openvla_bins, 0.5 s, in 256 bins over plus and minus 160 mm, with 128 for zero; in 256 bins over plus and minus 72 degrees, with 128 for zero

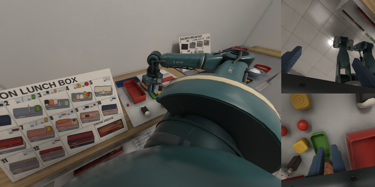R 66 -14 594, -1 74 67, -90 29 -33, 16. L -393 300 -1, 0 74 67, 60 -54 59, 110. Base. Head -53 42. Camera 446, 0 -74 -67

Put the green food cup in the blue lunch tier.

129 145 143 128 127 127 37 128 128 128 128 128 128 255 128 128 128 128 128
